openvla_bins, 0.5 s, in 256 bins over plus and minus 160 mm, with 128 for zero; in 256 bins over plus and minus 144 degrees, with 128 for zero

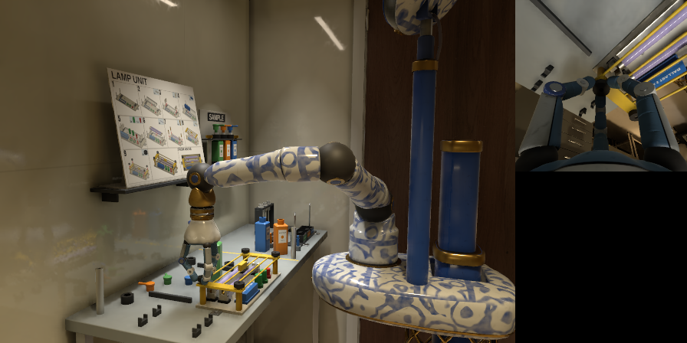R -139 266 1026, 0 100 8, 100 1 -9, 21, tips 0 -19 146, 16 9 146, -17 8 146. Base. Camera 430, 0 -100 -8

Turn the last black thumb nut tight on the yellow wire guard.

128 128 128 128 86 125 55 128 124 129 133 131 129 123 131 129 128 128 128
